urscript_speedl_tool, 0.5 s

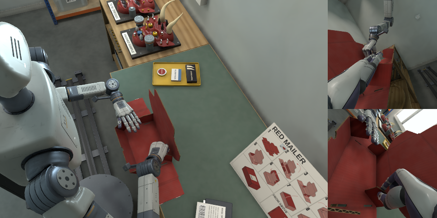R -11 1120 462, 29 95 13, 2 -14 99, 0, tips 16 43 121, 17 54 123, 7 45 63, -10 43 56, -22 42 51. L -188 1162 621, 18 80 -57, -49 58 65, 30, tips 56 -104 74, 27 -144 96, 4 -153 102, -17 -145 98, -40 -121 88. Camera 1181, 0 84 54, 100 0 0

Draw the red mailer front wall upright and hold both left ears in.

speedl(in_tool([0.000, 0.000, 0.000, 0.00, 0.00, 0.00]), a=5) # right
rq_move(255) # right
set_thumb([-0.002, 0.000, 0.002]) # right
set_index([0.000, -0.003, 0.000]) # right
set_middle([0.000, 0.000, 0.000]) # right
set_ring([0.000, 0.000, 0.000]) # right
set_little([0.000, 0.000, 0.000]) # right
speedl(in_tool([-0.069, -0.011, 0.008, 0.00, 0.00, 0.00]), a=5) # left
rq_move(176) # left
set_thumb([0.001, 0.002, 0.001]) # left
set_index([0.000, 0.000, 0.000]) # left
set_middle([0.000, 0.000, 0.000]) # left
set_ring([0.000, 0.000, 0.000]) # left
set_little([0.000, 0.000, 0.000]) # left
